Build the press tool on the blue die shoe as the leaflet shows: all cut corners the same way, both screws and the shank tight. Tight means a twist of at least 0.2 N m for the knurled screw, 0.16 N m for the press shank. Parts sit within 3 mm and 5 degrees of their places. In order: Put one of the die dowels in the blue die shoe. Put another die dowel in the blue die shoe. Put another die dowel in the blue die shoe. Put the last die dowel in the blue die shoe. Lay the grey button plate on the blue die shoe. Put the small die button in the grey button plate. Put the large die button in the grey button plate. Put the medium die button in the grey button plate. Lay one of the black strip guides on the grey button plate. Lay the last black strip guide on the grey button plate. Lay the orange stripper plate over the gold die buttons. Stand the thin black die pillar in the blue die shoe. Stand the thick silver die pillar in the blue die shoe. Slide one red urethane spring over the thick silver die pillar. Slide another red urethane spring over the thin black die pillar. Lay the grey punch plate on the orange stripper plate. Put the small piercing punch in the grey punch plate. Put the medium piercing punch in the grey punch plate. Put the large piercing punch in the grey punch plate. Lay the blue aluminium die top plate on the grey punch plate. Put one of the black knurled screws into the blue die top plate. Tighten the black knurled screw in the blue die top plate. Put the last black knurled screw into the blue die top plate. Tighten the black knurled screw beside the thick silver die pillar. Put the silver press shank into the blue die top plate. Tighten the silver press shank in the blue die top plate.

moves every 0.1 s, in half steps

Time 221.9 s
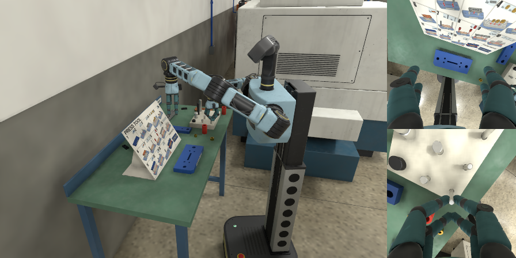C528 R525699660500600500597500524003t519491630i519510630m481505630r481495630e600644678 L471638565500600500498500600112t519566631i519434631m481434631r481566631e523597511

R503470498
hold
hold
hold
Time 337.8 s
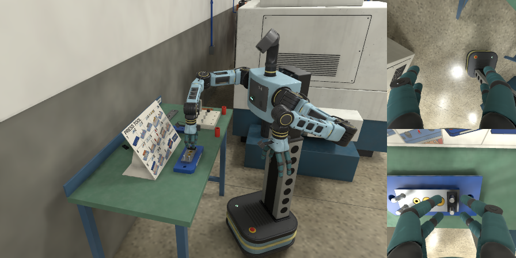C528 R492700581499600499524501597034t519474631i519525631m481525631r481475631e512631654 L580666478500600500469500595112t519566631i519434631m481434631r481566631e650640494

R502380503
R502370503
R502366503
R502366503
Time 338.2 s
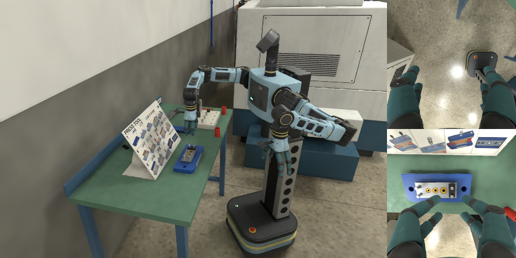C528 R492682581499600499524501597037t519473631i519527631m481527631r481474631e512622656 L581666478500600500469500595112t519566631i519434631m481434631r481566631e650640494

R501366502
R501366502r500499500
R502368503
R502384503
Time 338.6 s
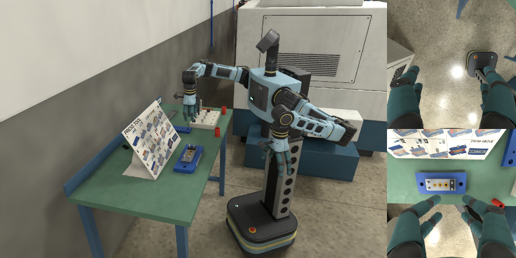C528 R492659581499600499524501597037t519473631i519527631m481527631r481474631e514613654 L580666478500600500469500595112t519566631i519434631m481434631r481566631e650640494

R502404503
R502440503
hold
hold
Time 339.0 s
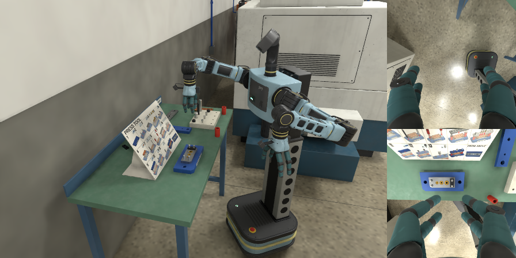C528 R492647581500600499524501597037t519473631i519527631m481527631r481473631e516608652 L581666478500600500469500595112t519566631i519434631m481434631r481566631e650640494

hold
hold
B502500499
B507501497
B515502493
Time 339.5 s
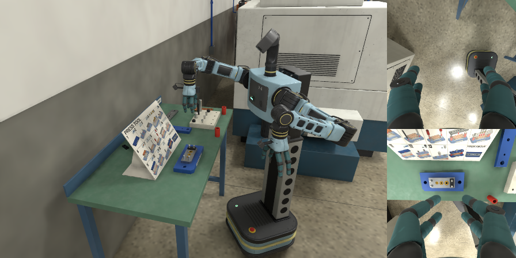C528 R492647581500600499525501597037t519473631i519527631m481527631r481473631e516608652 L580666478500600500469500595112t519566631i519434631m481434631r481566631e648640494

B524503489
R494502499 B532503485
B539504482
B545505479
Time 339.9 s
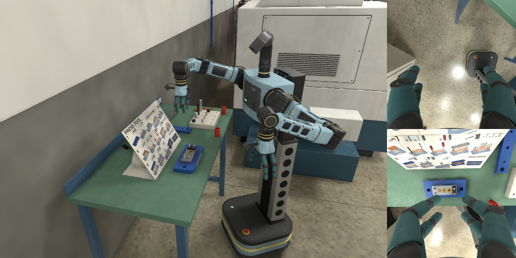C528 R479647580500600499529501596037t519473631i519527631m481527631r481473631e506608651 L563666474500600500473500596112t519566631i519434631m481434631r481566631e632640487

B551506476
B555506474
B558506472
B561506471
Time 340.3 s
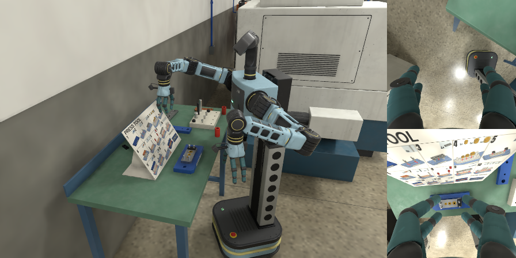C528 R456647581500600499535501593037t519473631i519527631m481527631r481473631e488608650 L532666469500600500480500598112t519566631i519434631m481434631r481566631e602640478

B562506471
B561506472
B559506472
B557505473
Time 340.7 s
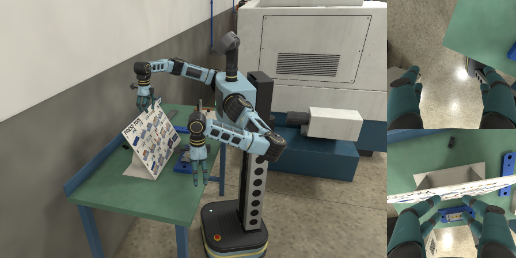C528 R430647585500600499543501590037t519473631i519527631m481527631r481473631e468608651 L496666467500600500488500599112t519566631i519434631m481434631r481566631e568640469

B553505475
B548505478
B543505480
B536504483
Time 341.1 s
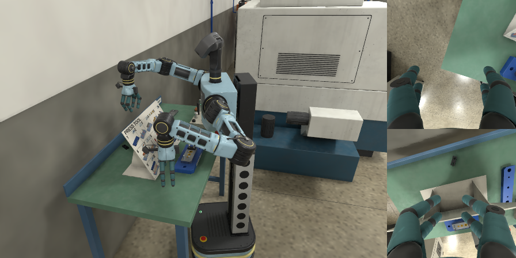C528 R409647589500600499549501587037t519473631i519527631m481527631r481473631e452608652 L468666467500600500495500600112t519566631i519434631m481434631r481566631e540640465

B528503487
B520502491
B512501494
hold
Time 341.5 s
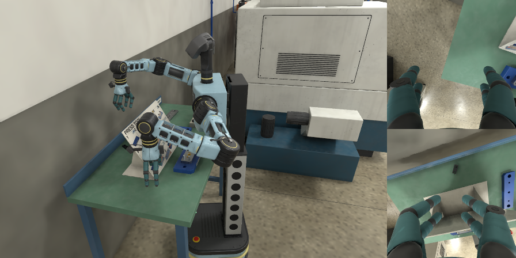C528 R400647592500600499552501586037t519473631i519527631m481527631r481473631e445607654 L455666468500600500498500600112t519566631i519434631m481434631r481566631e527640464

hold
hold
hold
hold
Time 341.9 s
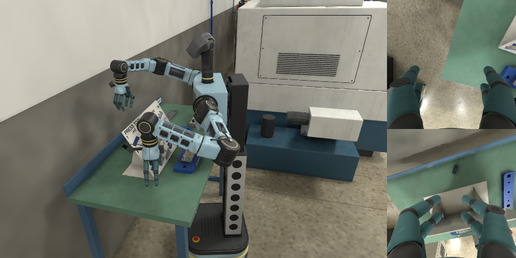C528 R401646592499600499552501586037t519473631i519527631m481527631r481473631e445608653 L456666468500600500498500600112t519566631i519434631m481434631r481566631e526640464

hold
hold
hold
R500532510
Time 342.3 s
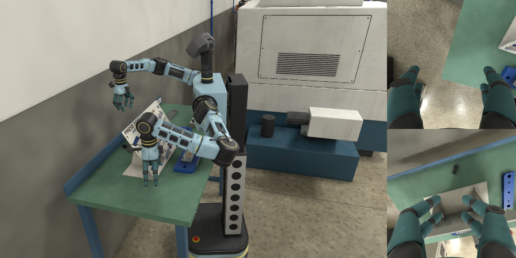C528 R401647592499600499552501586037t519473631i519527631m481527631r481473631e445608653 L455666468500600500498500600112t519566631i519434631m481434631r481566631e526640464

R493570518500502500500
R488608527500504500500
R484626532500506500500
R485634534
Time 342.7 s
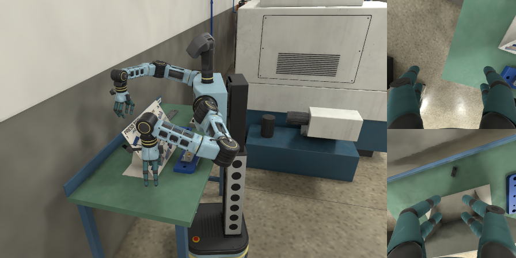C528 R399661595500600499553501585037t519473631i519527631m481527631r481473631e443614658 L455666468500600500498500600112t519566631i519434631m481434631r481566631e526640463

R487636535500504500500
R487636533500504500500
R485636534500506500500
R485638534
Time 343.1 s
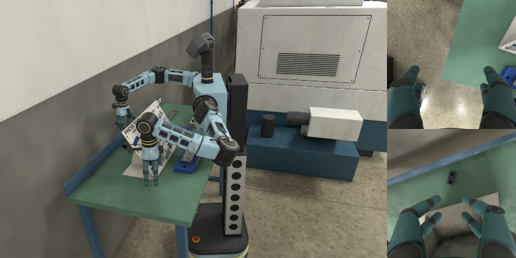C528 R396685600500600500555500583037t519473631i519527631m481527631r481473631e442625662 L455666468500600500498500600112t519566631i519434631m481434631r481566631e526640464

R485634534500504500500
R487620530501504502500
R489598526
R495562516500502503500
